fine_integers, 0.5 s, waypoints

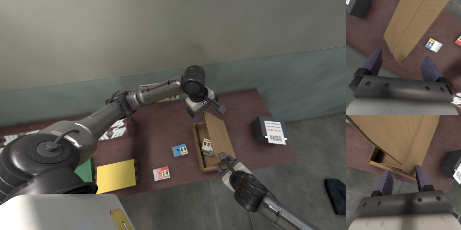R 445 -16 147, 37 48 -79, 91 1 42, 54. L 490 190 266, 18 -36 -92, -96 15 -25, 92. Base. Camera 202 50 778, 31 37 -88, 77 -64 0
44477,-1581,14735,-19439,-21929,-9894,5430,49042,19005,26649,18917,-23159,6091,9211,0,0,0

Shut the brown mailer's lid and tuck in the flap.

44441,-1533,14693,-19435,-21939,-9858,5400,48786,14417,28197,23729,-20275,5224,9211,1,11,1
